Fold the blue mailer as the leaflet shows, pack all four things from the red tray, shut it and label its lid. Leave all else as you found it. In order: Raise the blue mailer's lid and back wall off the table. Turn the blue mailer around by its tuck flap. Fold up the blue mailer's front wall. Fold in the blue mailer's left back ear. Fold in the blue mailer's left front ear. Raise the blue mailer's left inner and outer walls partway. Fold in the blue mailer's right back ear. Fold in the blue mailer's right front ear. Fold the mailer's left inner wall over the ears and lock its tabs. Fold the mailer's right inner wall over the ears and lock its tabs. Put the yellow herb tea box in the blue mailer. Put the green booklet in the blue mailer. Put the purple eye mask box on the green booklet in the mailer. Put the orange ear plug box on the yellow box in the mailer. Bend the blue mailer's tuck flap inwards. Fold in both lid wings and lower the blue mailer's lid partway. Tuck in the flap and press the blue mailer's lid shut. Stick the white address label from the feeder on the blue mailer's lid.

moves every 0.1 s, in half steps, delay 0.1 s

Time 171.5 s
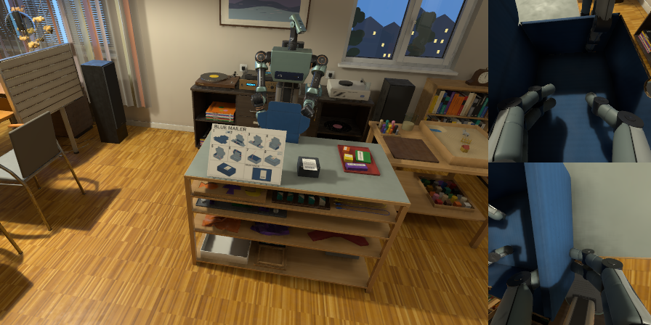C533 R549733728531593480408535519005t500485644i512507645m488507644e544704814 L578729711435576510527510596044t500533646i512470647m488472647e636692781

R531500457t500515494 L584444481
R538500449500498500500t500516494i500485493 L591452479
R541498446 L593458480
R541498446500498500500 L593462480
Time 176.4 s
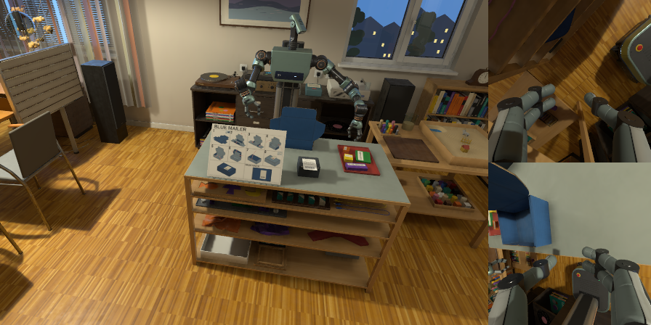C533 R527702720545585475415550515038t500472645i512527646m488527647e515691803 L719749736500600500445500583043t500531645i512470647m488470647e723678815

hold
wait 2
R499496504 L497494501
R499486504e500488500 L497484501e495492496
R497472503e500472500 L499472502e495478496
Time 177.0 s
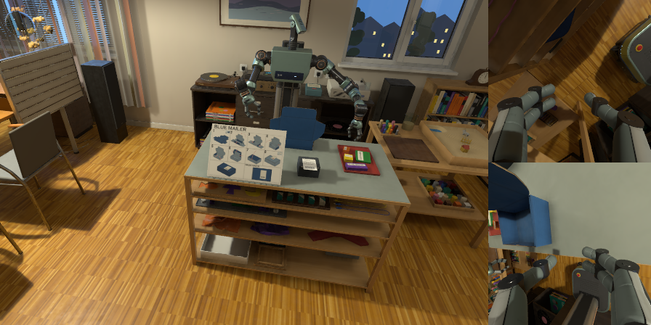C533 R527701720545585475415550515038t500472645i512527646m488527647e515691803 L719748736500600500445500583043t500531645i512470647m488470647e723678815

R497460503e500460500 L499460502e497466497
R499452504e499456496 L499450504e501458498
R499448502e500454494 L499446504e503454499
R499452502e499456496 L499450504e501458498
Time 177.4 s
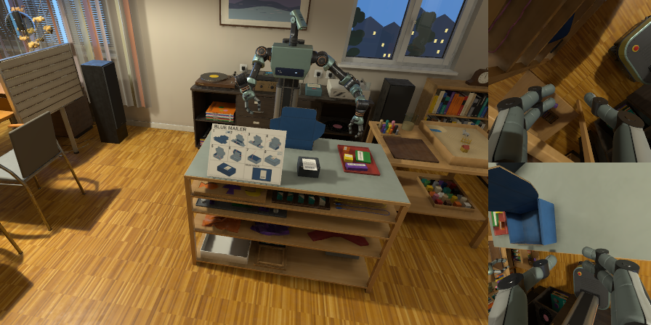C533 R527692721545585475415550515038t500472645i512527646m488527647e515683803 L719739736500600500445500583043t500531645i512470647m488470647e723670815

R499454502e501456498 L499454502e497462497
R499458502e501458498 L499456502e495464496
R499458502e501458498 L497456501e497464497
R497460503e500460500 L497458503e497464497
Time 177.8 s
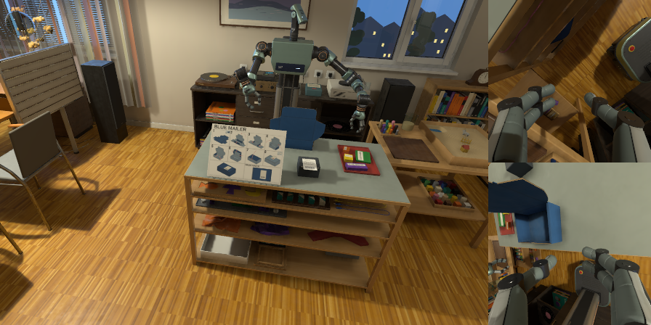C533 R527683720545585475415550515038t500472645i512527646m488527647e515674803 L719730736500600500445500583043t500531645i512470647m488470647e724660814

R497460503e500460500 L499458504e496464499
R499458502e501458498 L499456504e497462497
R499456502e501458498 L499456502e497462497
R499460504e500460500 L499460502e495468496
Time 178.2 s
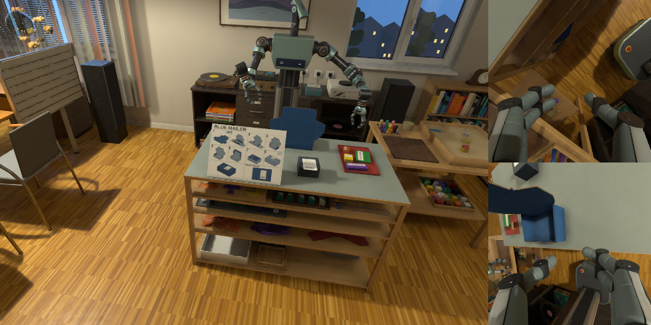C533 R527674720545585475415550515038t500472645i512527646m488527647e515665803 L719721736500600500445500583043t500531645i512470647m488470647e724651815

R497460503e500458500 L499458502e495464496
R499464502e502460501 L499464504e492468498
R499474502e501466503 L499472504e490476497
R499488504
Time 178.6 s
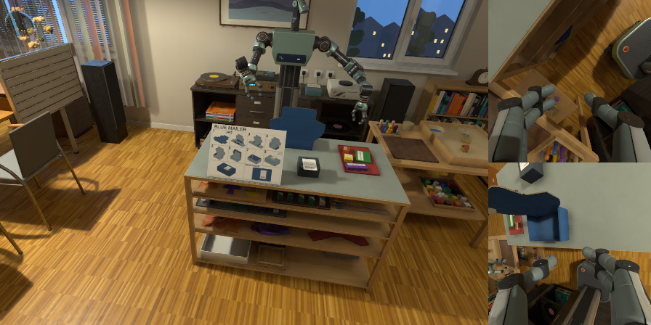C533 R527666720545585474415550515038t500472645i512527646m488527647e515656803 L719713736500600500445500583043t500531645i512470647m488470647e723643815

L499494502500500500500
hold
hold
hold
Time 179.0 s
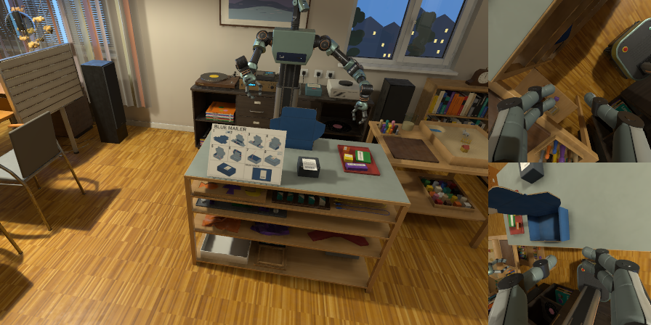C533 R527665720545585475415550515038t500472645i512527646m488527647e515654803 L719712736500600500445499583043t500531645i512470647m488470647e723641814

hold
B500504495
B499512486
B499522475
B499531465
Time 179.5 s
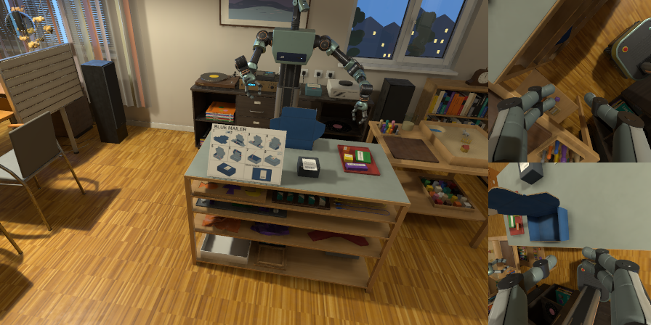C533 R525666722545585473415550518038t500472645i512527646m488527647e517654806 L718712732500600500447500585043t500531645i512470647m488470647e726641809

B500540456
R506498500 B500548447
B500555438
B500559432
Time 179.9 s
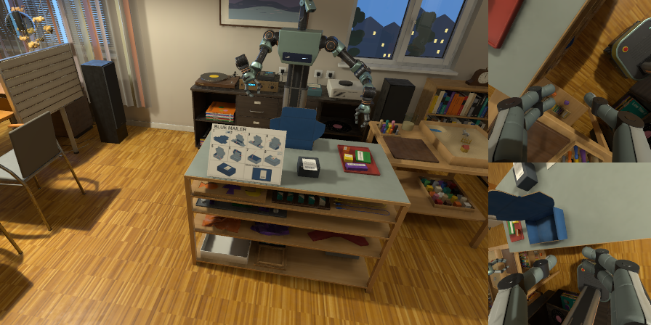C533 R525665730541585468418550528038t500472645i512527646m488527647e526654813 L718712717500600500458500591043t500531645i512470647m488470647e733641794

B501564427
B501567423
B501570419
B501570419
